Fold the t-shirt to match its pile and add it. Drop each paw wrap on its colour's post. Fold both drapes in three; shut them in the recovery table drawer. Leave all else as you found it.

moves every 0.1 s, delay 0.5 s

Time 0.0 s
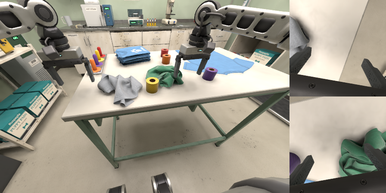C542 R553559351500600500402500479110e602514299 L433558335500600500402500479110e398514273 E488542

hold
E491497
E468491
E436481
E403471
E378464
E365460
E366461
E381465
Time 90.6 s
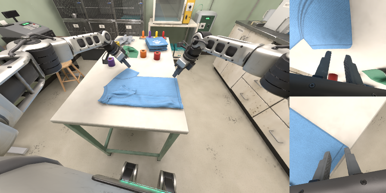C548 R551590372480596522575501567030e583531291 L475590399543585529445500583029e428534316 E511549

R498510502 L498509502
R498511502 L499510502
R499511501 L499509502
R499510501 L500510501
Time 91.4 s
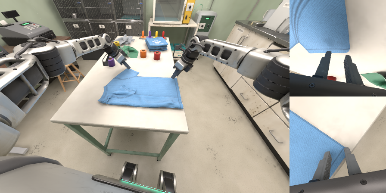C548 R550594373480596522575500567030e581534292 L474594400543585529445500583029e430536316 E511549

hold
hold
R499502499500500500492 L501502498500500500492e497495500
R497502497 L502502497e496497501
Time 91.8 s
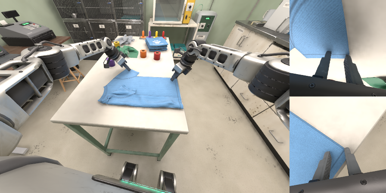C548 R549599373480595522574500567030e580536292 L474598401543585529445500583029e431538316 E511549

R497502496500500500492 L502502496499500500492e496499499
R497502497 L502502496
R498502498499500500494 L501502498500500500495
hold
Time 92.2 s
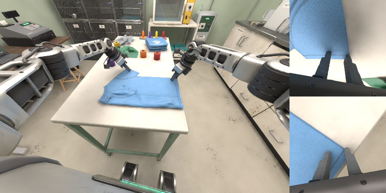C548 R549599373480595522575500567030e580536292 L475598401544585529445500583027e431539317 E511549

R500502500500500500497 L500502500500500501497
hold
R500503500
hold
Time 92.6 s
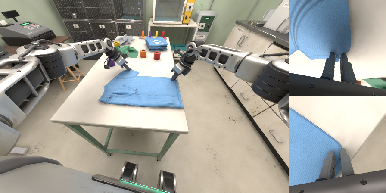C548 R548598372480595523575500567005e581536292 L476598399544585529445500583006e429537316 E511549

R500502500499500499540 L500502500499500500497
R500499500499500499540
R500494500500500500527 L500502500500500500500
R500490500
R500489500
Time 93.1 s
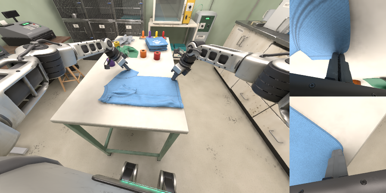C548 R548598372480595523575500567000e582536292 L476598399543585529445500583002e429537316 E511549

R500493500
hold
hold
R500505500
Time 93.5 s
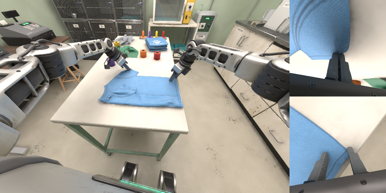C548 R548597372480596522575500566042e581535292 L476598399544585529445500583002e429537316 E511549

R499509500
R499511500
R499510500
R500507500
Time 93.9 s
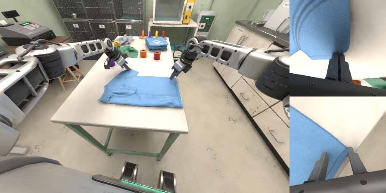C548 R548594372480595522575500566042e582533292 L476598399544585529445500583002e429537316 E511549

R500503500
hold
hold
R499502499499500500492
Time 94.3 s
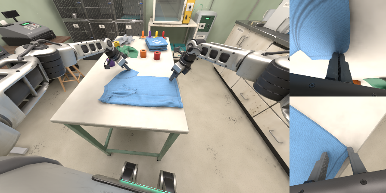C548 R548597372480595522575500566042e582535292 L476598399544585529445500583002e429537316 E511549

R498502498
R497502498500500500492
R497502498
R498502497500500500492
R498502497
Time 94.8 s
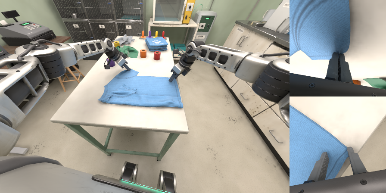C548 R548598372480595523575500566042e582535292 L476598399544585529445500583002e429537316 E511549

R499502499499500500492
R499502500
R499502500499499500495
hold
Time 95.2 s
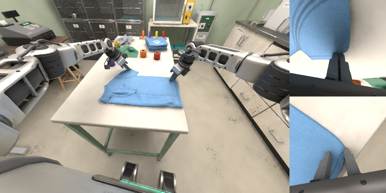C548 R547598371480595523575499566027e582535292 L476598399544585529445500583002e429537316 E511549

R500502499500500500497
hold
R500502500
hold
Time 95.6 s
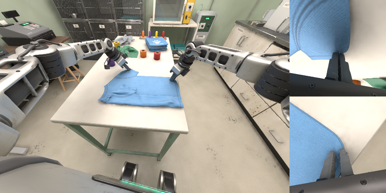C548 R546598370481596522575500566011e582535292 L476598399544585529445500583002e429537316 E511549

hold
R500500500500498500500 L499497498500501500500
R500497500502496500500 L499490496501503501500
R501494500503494499500 L500481494503505501500
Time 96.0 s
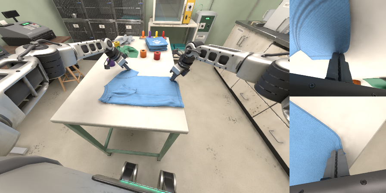C548 R546598370480595522575500567002e583535291 L476598399544585529445500583002e429537316 E511549

R502491499504492499500 L500475491504507501500
R501490499504491499500 L499473488504507501500
R501490500505491499500 L499475487504507502500
R501490499505491499500 L499477485504508502500
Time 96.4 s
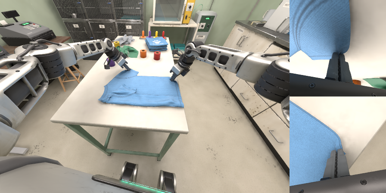C548 R546598370480595522574500568002e583535291 L475597399544585529445500584002e428537316 E511549

R501491498505489499500 L499477483505509501500e481484491
R500492495506488498500 L499477481505510501500
R501493494506489498500 L498479479505510502500
R501494493506489499500 L498482478505509502500
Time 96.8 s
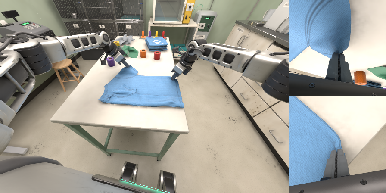C548 R546595370479595525566495575002e586534290 L475588395545584530453494588002e421531314 E511549

R500494492506488499500 L498484477505509502500
R500495491506488498500 L498487476505510502500
R500496491506487498500 L498490476505510502500
R500497490506487498500 L498492475505510502500
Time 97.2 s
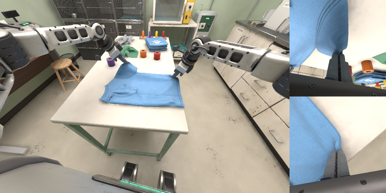C548 R547591369477593529553487584002e591532288 L475578388547583530465486593002e412525310 E511549

R500497489506487499500 L499493475506511502500
R500498489506487499500 L499494475506511501500
R500499490506487498500 L499496476506510502500
R500500490506488498500 L498499477505510502500e487499486
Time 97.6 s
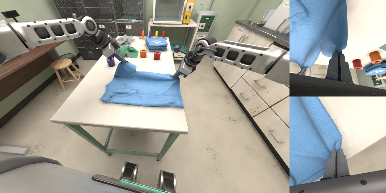C548 R547589365473590533537478590002e597531285 L474570378548582530479478595002e404523304 E511549

R500500491506488498500 L499502477505510502500e488499486
R500501492506487498500e509500492 L499504477506511502500
R499502492506487499500 L499506478506511502500
R500502493507487499500 L499508478505510502500
